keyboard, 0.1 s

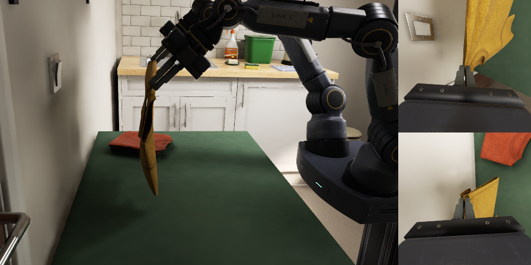R -135 172 1239, -69 72 -7, 72 69 8, 3. L -92 171 848, -69 72 -7, 71 70 8, 3. Base. Camera 551, 1 32 95, 100 -4 0

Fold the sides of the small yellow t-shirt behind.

R> d7 f6 w1 l1 x3 L> d7 f6 w1 l1 x3
